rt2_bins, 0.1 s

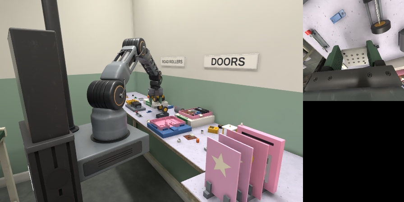R 552 281 92, 4 7 -100, 89 -46 1, 57. Base. Camera -227 -613 385, 62 75 -23, 77 -64 -2

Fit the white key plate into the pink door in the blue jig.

0 120 116 128 128 128 91 125 128 128 128
